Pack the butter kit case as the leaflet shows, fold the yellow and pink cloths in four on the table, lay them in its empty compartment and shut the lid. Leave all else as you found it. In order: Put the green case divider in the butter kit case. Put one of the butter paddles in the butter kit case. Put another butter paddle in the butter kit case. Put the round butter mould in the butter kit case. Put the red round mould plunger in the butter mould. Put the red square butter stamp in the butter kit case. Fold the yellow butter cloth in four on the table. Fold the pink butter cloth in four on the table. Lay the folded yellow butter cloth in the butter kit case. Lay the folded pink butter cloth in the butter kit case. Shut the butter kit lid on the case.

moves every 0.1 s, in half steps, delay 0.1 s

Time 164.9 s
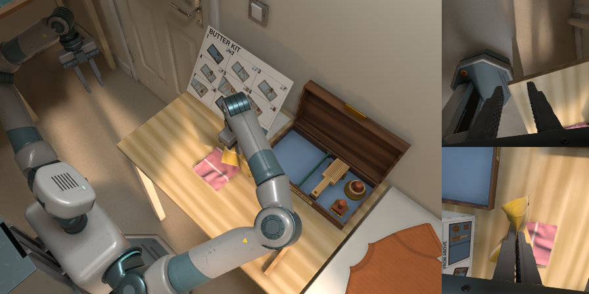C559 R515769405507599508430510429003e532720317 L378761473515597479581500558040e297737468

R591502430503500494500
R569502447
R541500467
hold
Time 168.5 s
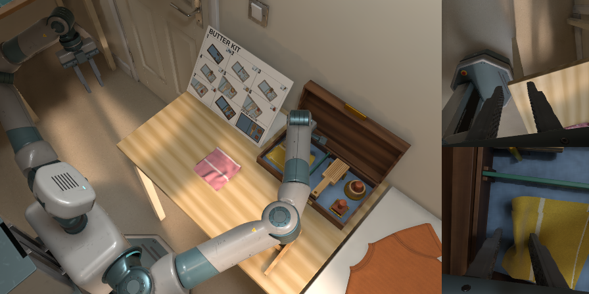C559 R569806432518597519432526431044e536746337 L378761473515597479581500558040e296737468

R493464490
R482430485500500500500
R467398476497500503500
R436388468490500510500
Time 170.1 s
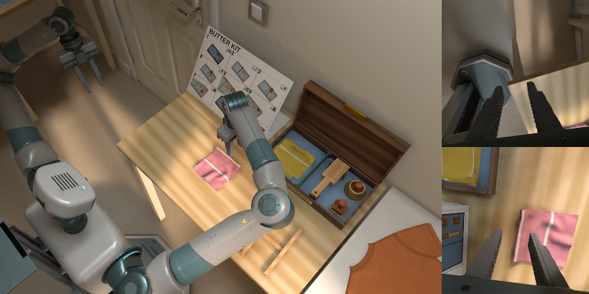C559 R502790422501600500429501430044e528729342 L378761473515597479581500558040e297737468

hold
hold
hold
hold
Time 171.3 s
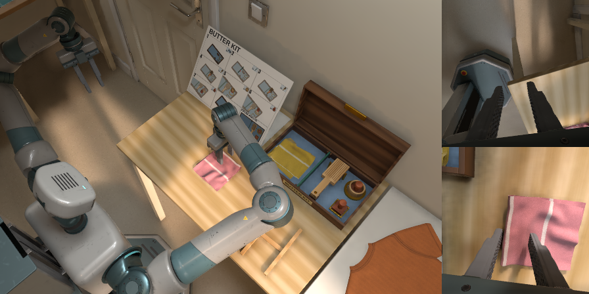C559 R497807423500600500427500431044e530738345 L378761473515597479581500558040e297737468

R500518497
hold
hold
hold
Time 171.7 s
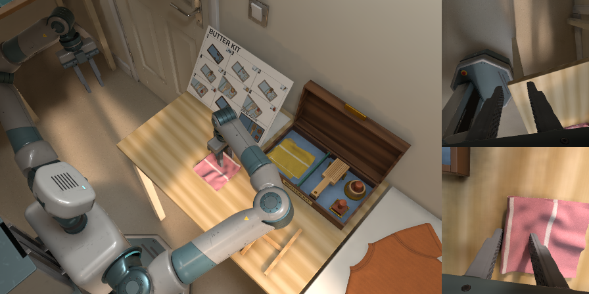C559 R497810423500600500427500432044e530739345 L378760473515597479581500558040e297737468

R500502497500500500497
hold
R500504497501500499497
hold
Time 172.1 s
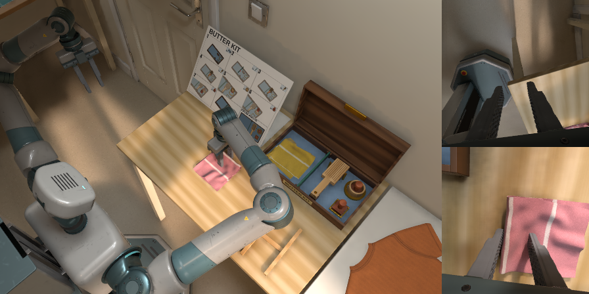C559 R497810423500600499427499432039e530739345 L378761473515597479581500558040e297737468

R501502499501500499497
hold
R501504499500500500497
hold
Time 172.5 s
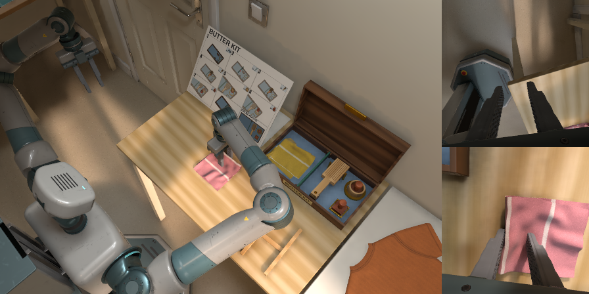C559 R497810423500600500427500432033e530739345 L378761473515597479581500558040e297737468

R501504499501500499497
hold
R501502499501500499497
hold
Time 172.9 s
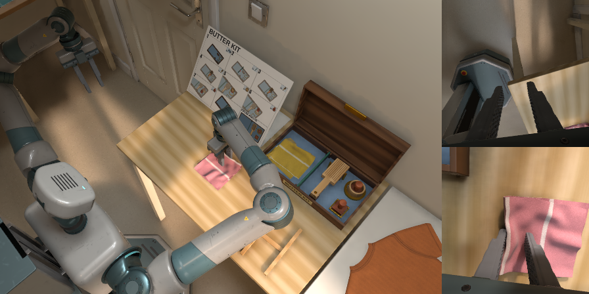C559 R497810423500600500427500432028e530739345 L378761473515597479581500558040e297737468

R501504499500500500497
hold
R501504499501500499497
hold
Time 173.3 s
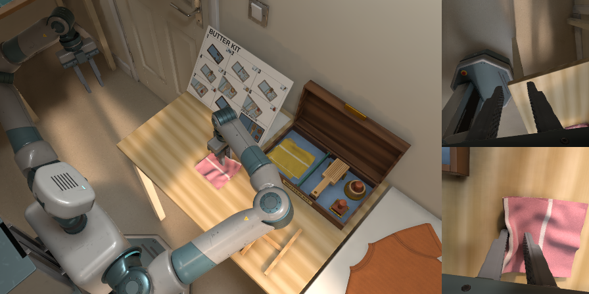C559 R497810423500600499427499432023e530739345 L378761473515597479581500558040e297737468

R501502499501500499497
hold
R501504499500500500497
hold
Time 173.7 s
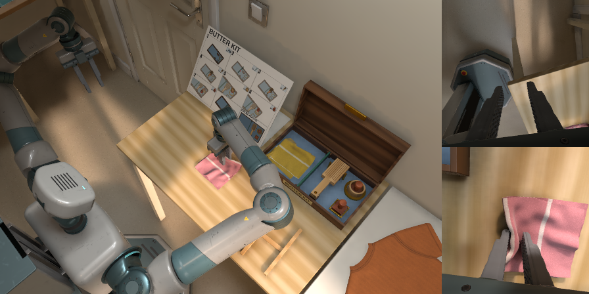C559 R497810423500600500427500432019e530739345 L378761473515597479581500558040e297737468

R500504497500500500497
hold
R501504499501500499497
hold
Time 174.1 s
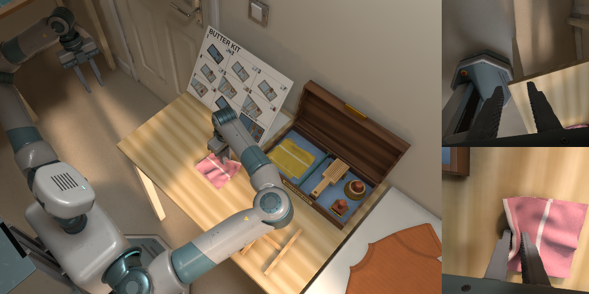C559 R497810423500600500427499432014e530739345 L378761473515597479581500558040e297737468

R501504499501500499497
hold
R500504497500500500497
hold
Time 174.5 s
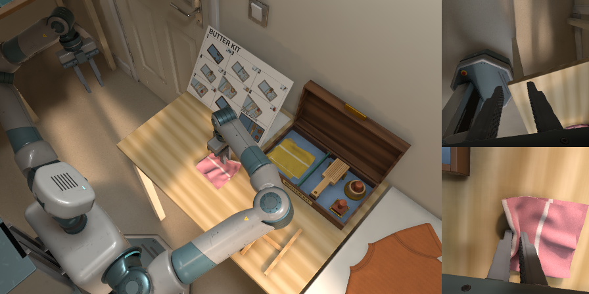C559 R497810423500600500427500432010e530739345 L378761473515597479581500558040e297737468

hold
hold
hold
hold
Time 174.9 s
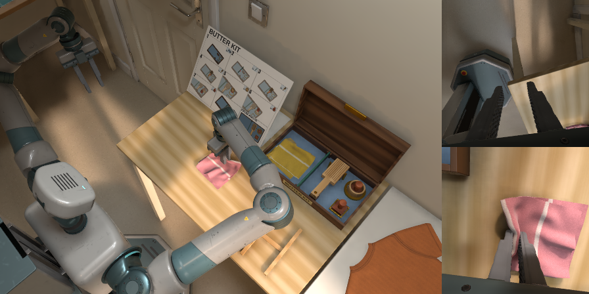C559 R497810423500600500427500432010e530739345 L378761473515597479581500558040e297737468

R501504499500500500495
R500500497500500500495
R497484494e496486499
R493460490
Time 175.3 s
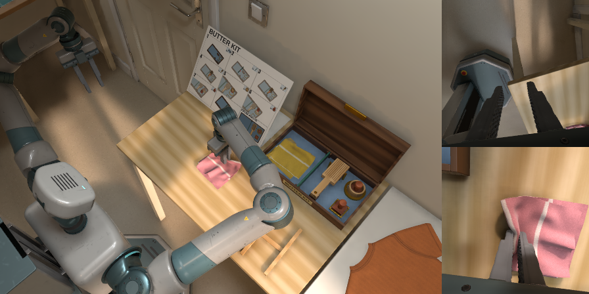C559 R497810423500600500427500432008e530739345 L378761473515597479581500558040e297737468

R487424485
R481394479
R483372472
R490362465
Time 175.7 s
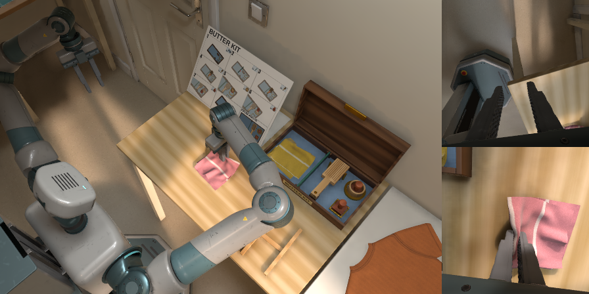C559 R495798421500600500427500432008e529730342 L378760473515597479581500558040e297737468

R508360452500498500500e486430458
R532370442500496500500
R565394429503494497500
R593424423504494496500
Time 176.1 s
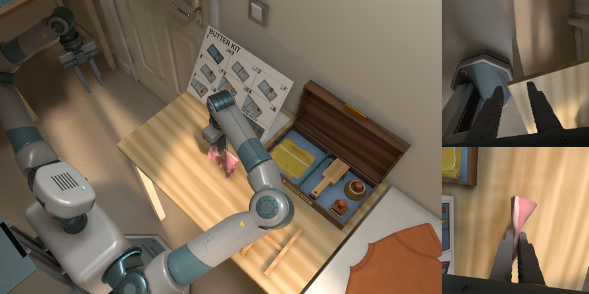C559 R497775413500600501428500431008e528720333 L378761473515597479581500558040e297737468

R614458421506496491500
R624482426508498489500
R620498433510500487500e530522406
R610504440510500487500e526524414
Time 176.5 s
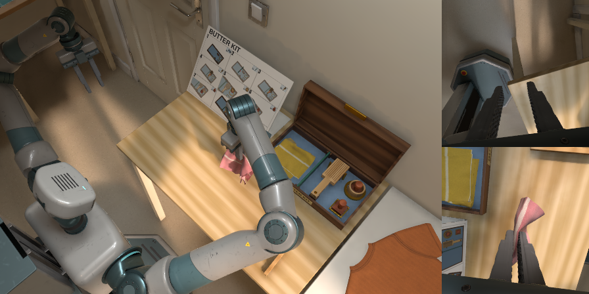C559 R516768401504600505430507429008e534723316 L378760473515597479581500558040e297737468

R587506451507500490500e518520433
R565504463506500494500
R538502479
hold
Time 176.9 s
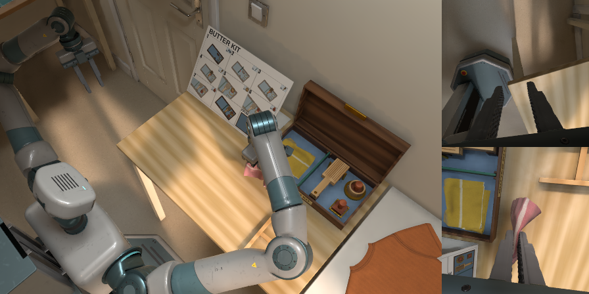C559 R530769394509599509430513429008e536726306 L378761473515597479581500558040e297737468

R504498496500500497500
hold
hold
hold
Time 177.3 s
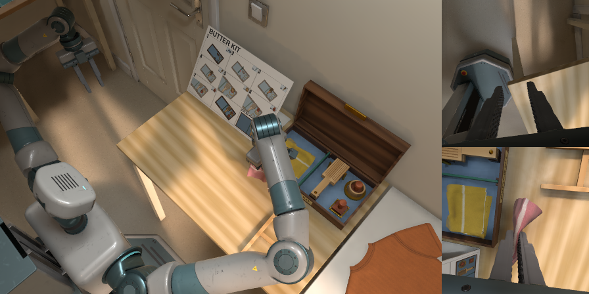C559 R531769393510599509430514429008e536725306 L378761473515597479581500558040e297737468

R500500497
hold
R507508504503500500500
R517522517
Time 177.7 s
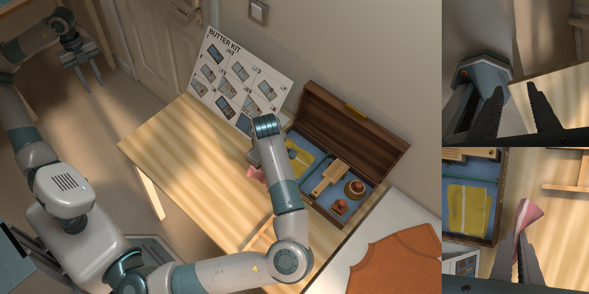C559 R532769393510599509430514430008e536726306 L378761473515597479581500558040e297737468

R531540531504500499500
R543554545504500496500
R550562552506500494500
R554562556507500493500
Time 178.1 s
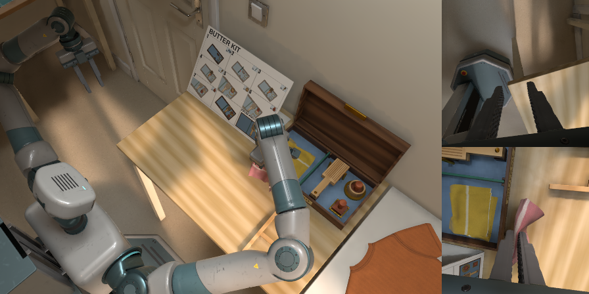C559 R537776399511599511431516430008e538730310 L378761473515597479581500558040e297737468

R558560558507500493500
R560554559507500493500e505530541
R564546563507500493500e500524545
R567536566507500493500
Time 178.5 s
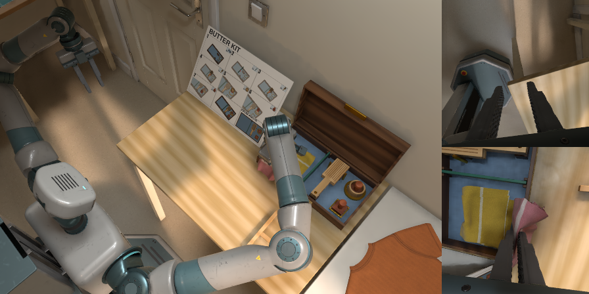C559 R546786409514598514431520430008e539735317 L378761473515597479581500558040e297737468

R568532567507500493500
R568536565506500494500
R567542563506500494500
R563550559
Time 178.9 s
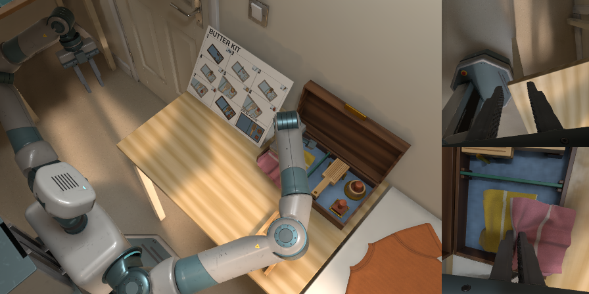C559 R557792421517597517432524431008e538740326 L378761473515597479581500558040e297737468

R554550551
R543544539
R527532527
R516516513
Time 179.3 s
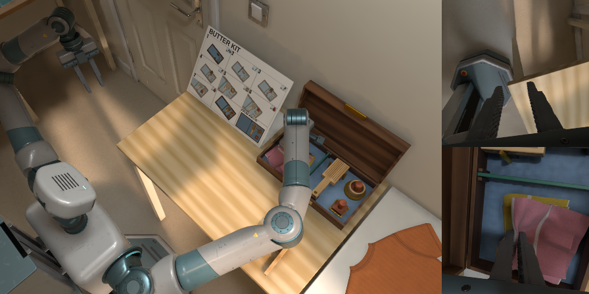C559 R566801429518597518432525431008e536745335 L378761473515597479581500558040e296737468

hold
hold
hold
R500498497500500500540
